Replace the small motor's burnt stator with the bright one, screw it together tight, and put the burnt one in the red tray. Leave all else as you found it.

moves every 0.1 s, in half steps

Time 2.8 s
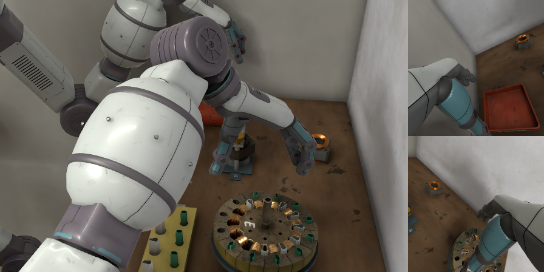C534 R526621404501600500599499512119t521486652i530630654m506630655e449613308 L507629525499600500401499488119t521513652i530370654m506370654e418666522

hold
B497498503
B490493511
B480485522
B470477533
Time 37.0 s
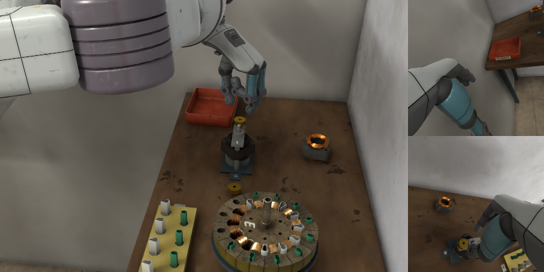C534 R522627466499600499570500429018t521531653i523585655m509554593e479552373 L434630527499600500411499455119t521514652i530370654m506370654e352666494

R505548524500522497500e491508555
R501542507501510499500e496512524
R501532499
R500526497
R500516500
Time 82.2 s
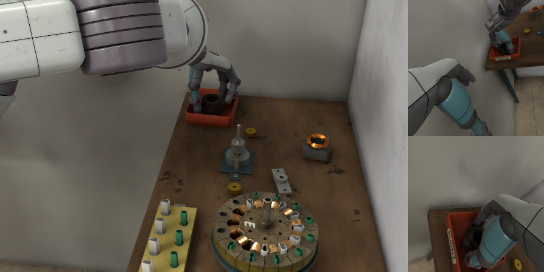C534 R507652514500600500578500563069t521513653i529602655m505602655e475556390 L434630527499600500411499455119t521514652i530370654m506370654e351666494

R500484500
R500468500
R500456500t500499500
R504444496500508500500t500496500i500504500m500504500
R514438489500518500500t500494500i500506500m500506500
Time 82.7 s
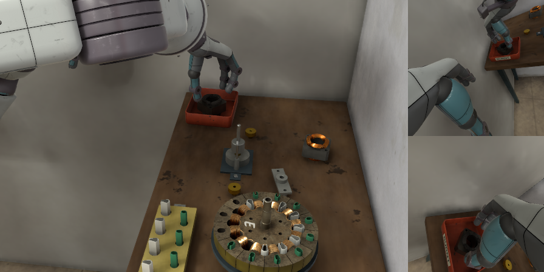C534 R508642513500600500580500560071t521512653i529604655m505604655e476551389 L434630527499600500411499455119t521514652i530370654m506370654e351666494

R535444473500528500500
R559464454500534500500
R579480440500536500500
R586488435500534500500
R587488434500534500500e504490476
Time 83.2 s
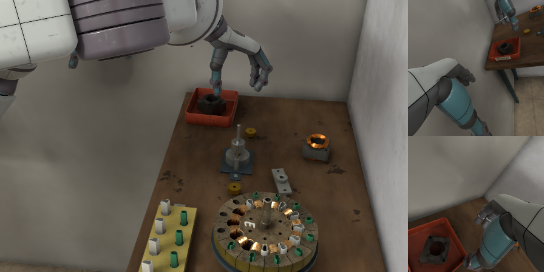C534 R525634500500600500594500534079t521509653i530608655m505608655e477547383 L434630527499600500411499455119t521514652i530370654m506370654e351666493

R584488434500534500500
R584488434499536499500
R586490433499536499500
R587490434499534499500
R587490434499534499500
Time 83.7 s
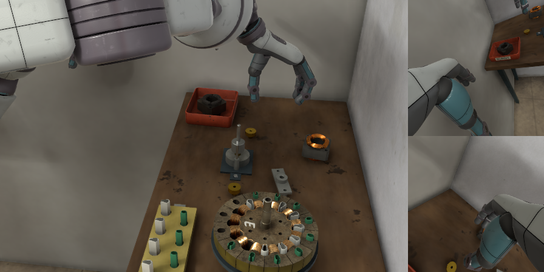C534 R547632483500600500600500503079t521509653i530608655m505608655e477546378 L434629527500600500411499455119t521514652i530370654m506370654e351666494

R584488434499534499500
R584488434499534499500
R577496441499534499500
R567508448499534499500
R545518466499526499500
